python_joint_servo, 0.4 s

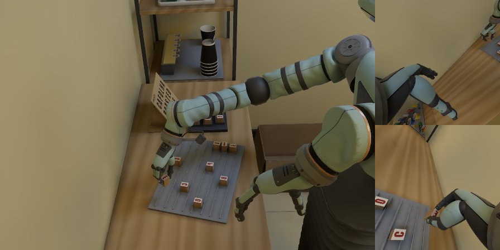R joints 64 25 -37 68 79 -76 12, 626 -44 87, 0 1 -100, 67 74 1, 8, tips 15 23 104, 13 52 105, 5 36 56. L joints 14 111 29 122 130 -94 73, 392 326 391, 0 0 -100, -100 0 0, 81, tips 13 10 103, 18 -89 104, 3 -89 105. Torso joints 239. Base. Camera 491 738 903, 6 -78 -62, -100 -3 -6
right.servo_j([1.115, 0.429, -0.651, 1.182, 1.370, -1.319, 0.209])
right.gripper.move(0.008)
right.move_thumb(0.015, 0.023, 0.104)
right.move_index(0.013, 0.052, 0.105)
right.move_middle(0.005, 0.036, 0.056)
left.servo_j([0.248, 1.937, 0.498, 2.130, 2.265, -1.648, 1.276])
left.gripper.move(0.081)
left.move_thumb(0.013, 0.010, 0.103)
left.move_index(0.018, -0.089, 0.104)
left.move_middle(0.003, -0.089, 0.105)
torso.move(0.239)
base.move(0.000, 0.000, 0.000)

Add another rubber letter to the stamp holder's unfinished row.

right.servo_j([0.907, 0.684, -0.600, 1.571, 1.333, -1.392, 0.509])
right.gripper.move(0.000)
right.move_thumb(0.018, 0.051, 0.093)
right.move_index(0.018, 0.026, 0.092)
right.move_middle(0.005, 0.036, 0.054)
left.servo_j([0.248, 1.935, 0.498, 2.129, 2.264, -1.649, 1.276])
